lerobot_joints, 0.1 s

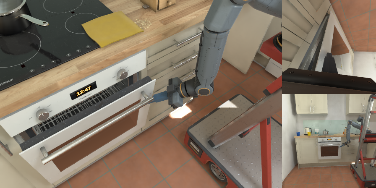R joints -72 53 130 27 -58 -9, 353 517 625, 59 57 -58, -76 63 -15, 0. Torso joints 504. Camera -189 947 1515, 52 -37 -77, -59 -81 -1
{"j1.pos": -72.4, "j2.pos": 53.1, "j3.pos": 130.1, "j4.pos": 27.2, "j5.pos": -57.6, "j6.pos": -9.1, "grip.pos": 0, "t1.pos": 504.5}

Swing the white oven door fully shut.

{"j1.pos": -71.6, "j2.pos": 53.0, "j3.pos": 126.5, "j4.pos": 35.3, "j5.pos": -54.6, "j6.pos": -11.9, "grip.pos": 0, "t1.pos": 504.4}
